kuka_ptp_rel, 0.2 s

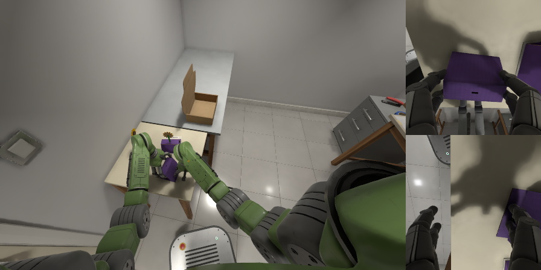R joints -28 2 28 60 144 110 98, 462 -3 16, 1 -1 -100, 27 96 -1, 126, tips 18 -74 147, 18 74 147, -18 73 147, -18 -74 147. L joints -3 3 31 62 151 121 -57, 508 124 59, -4 -20 -98, 94 -34 3, 92, tips 19 55 148, 18 -53 147, -18 -52 147, -18 60 147. Torso joints 771. Base. Camera 104 -15 850, 59 -12 -80, -20 -98 0

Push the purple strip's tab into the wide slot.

R: GRIP(117.0)
L: PTP_REL {A1 0.21, A2 0.13, A3 -0.05, A4 -0.14, A5 0.02, A6 -0.04, A7 -0.20}
L: GRIP(77.2)
